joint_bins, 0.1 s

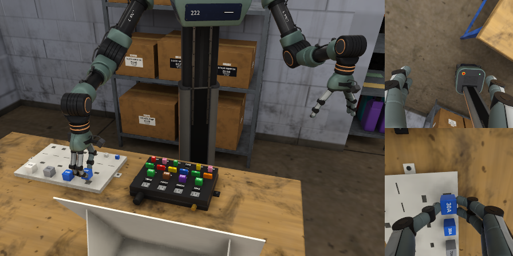R joints 20 32 59 30 -79 10, 500 -513 52, 6 -3 -100, 90 -44 7, 23, tips 0 -21 145, 12 20 146, -12 20 146. L joints 22 20 93 21 -115 91, 511 352 204, 0 0 -100, 0 -100 0, 126, tips 0 75 145, 12 -74 147, -12 -74 147. Torso joints 916. Base. Camera 1380 -331 678, -86 17 -48, 19 98 1

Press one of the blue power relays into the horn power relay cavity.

126 129 138 129 121 132 17 128 128 128 128 128 128 128 128 128 128 128 128 128 128 128 255 128 128 128 128 128 128 128 128 128 128 128 128 128
